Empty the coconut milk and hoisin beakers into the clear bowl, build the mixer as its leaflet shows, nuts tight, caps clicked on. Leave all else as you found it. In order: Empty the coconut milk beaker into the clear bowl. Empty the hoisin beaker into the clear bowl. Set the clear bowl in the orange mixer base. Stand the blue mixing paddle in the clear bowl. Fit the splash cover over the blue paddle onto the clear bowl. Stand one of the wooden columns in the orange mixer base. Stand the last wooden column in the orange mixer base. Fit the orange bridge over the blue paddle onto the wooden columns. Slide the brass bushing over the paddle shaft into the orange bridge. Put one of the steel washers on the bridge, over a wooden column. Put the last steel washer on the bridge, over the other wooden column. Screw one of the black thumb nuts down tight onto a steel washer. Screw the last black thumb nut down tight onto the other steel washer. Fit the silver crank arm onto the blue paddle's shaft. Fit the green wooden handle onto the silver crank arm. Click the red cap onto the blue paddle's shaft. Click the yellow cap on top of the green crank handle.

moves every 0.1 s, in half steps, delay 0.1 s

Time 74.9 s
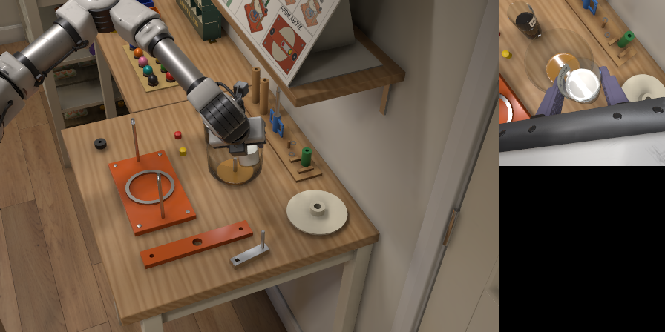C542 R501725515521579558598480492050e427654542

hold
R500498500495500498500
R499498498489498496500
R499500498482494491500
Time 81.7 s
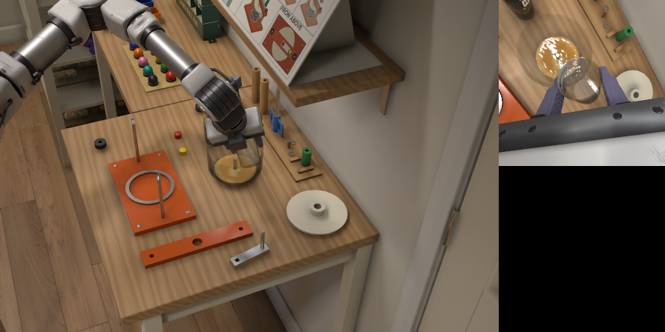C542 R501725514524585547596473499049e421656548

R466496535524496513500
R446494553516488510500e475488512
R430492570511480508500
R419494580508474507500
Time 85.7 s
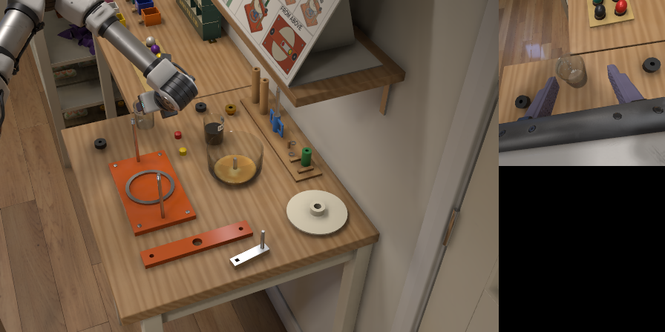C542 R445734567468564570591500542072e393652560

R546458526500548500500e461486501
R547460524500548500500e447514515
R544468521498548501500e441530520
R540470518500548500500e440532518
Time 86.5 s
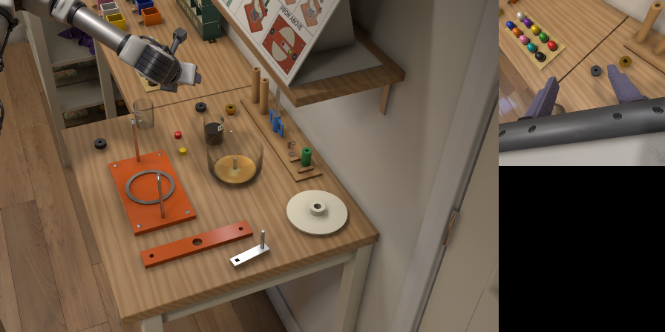C542 R462721575519564574597500475072e373655563

R522502496500548500500
R519508489500548500500
R519520480500548500500
R518526473500548500500
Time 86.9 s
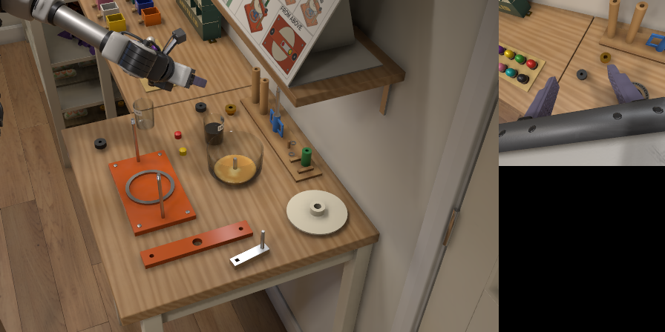C542 R467721573543564563582501443072e361656563

R517534467500546500500
R516540463499546498500
R515544457497548499500
R514544455498548501500
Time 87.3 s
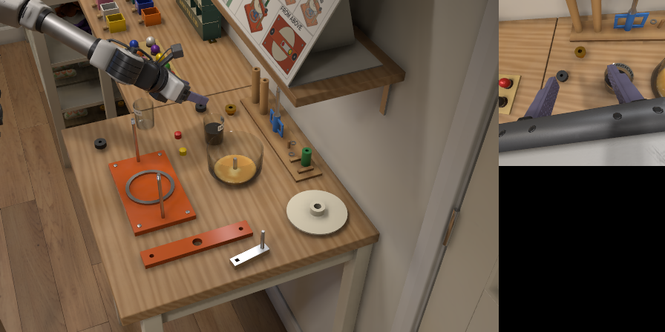C542 R471729566563564545558500419072e353660563

R513542458500546500500
R512540461500542500500
R507530470500530500500
R504518480500520500500
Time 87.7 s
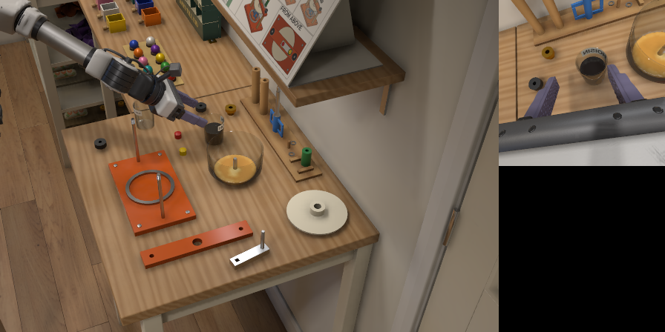C542 R473737557573564523529500404072e349663563

R503508492
hold
R500500500
hold
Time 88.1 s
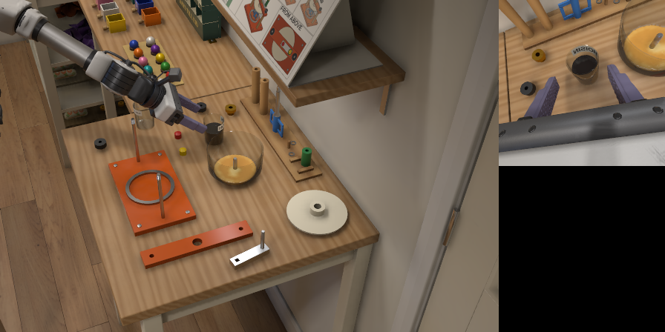C542 R473739555574564518524500403072e350663563

R500500500
R508504498
R517510498
R525520501
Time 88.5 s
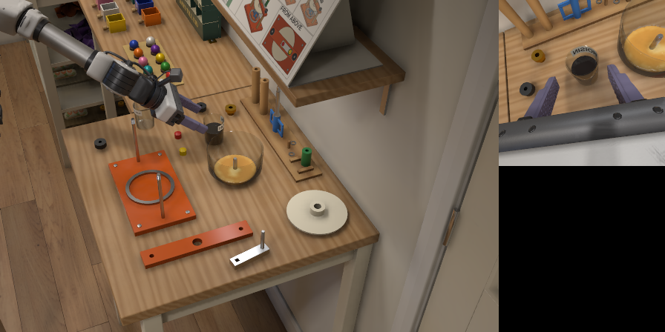C542 R474739555574564518524500403072e350663563

R531526505
R533528508
R532526507
R525520506
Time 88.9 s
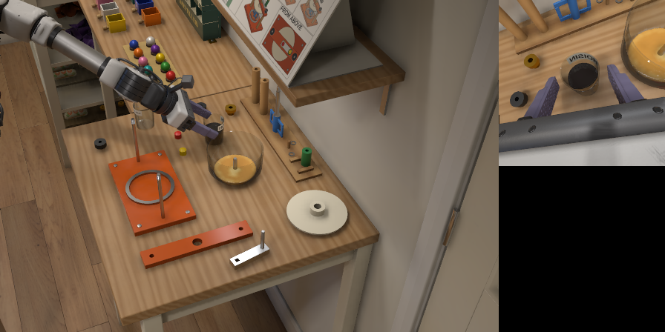C542 R481745556574564518524500403072e356669565

R516514506500500500460
R508508503500502500460
R503504501500500500460
R502500499500500500500
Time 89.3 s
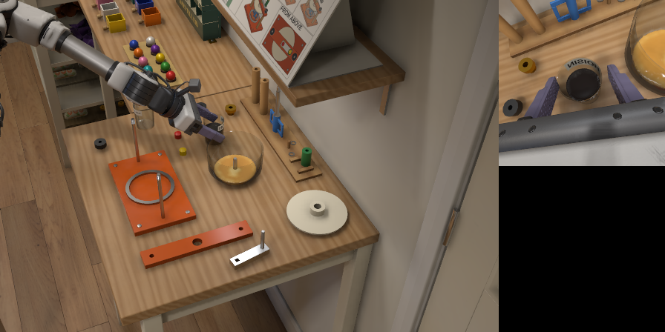C542 R484747557574564518523500403067e360672566

R502498499500500500460
R500498500500500500490
R500500500500500500490
R500500500500500500490
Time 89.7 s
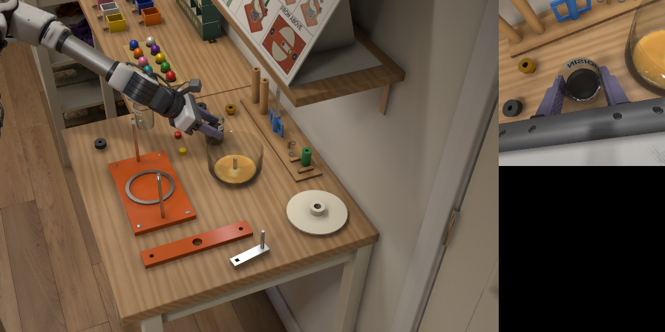C542 R484747556574564518524500403050e361672566

hold
hold
hold
R499490498
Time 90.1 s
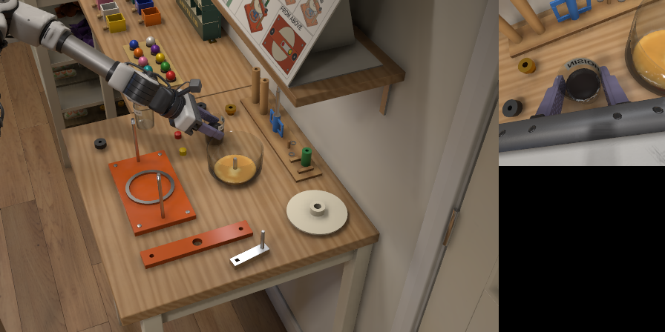C542 R484747556574564518524500403050e361672566

R499480498
R500462500
R500446500
R500432496
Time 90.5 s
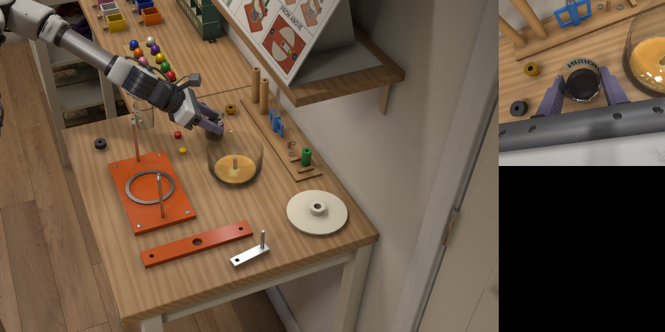C542 R484742556574565518524500403050e360668566

R503426488497500499500e492436484
R507430468493502499500e494458487
R510442448489504501500e496484495
R515458426487504500500e504502503
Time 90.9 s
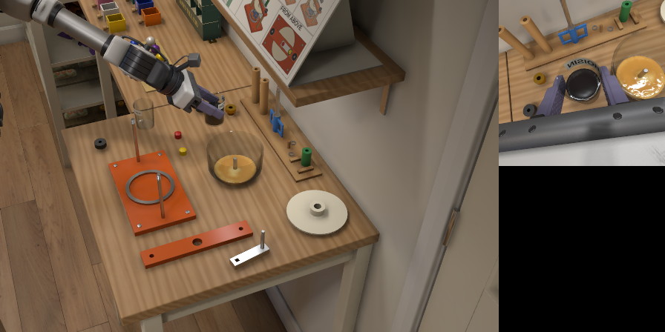C542 R485727552574565515523497403050e360656563

R517472407484504499500e522510505
R521488396483504502500e536514509
R521502398483506502500e547524510
R521510405483506502500e547528510
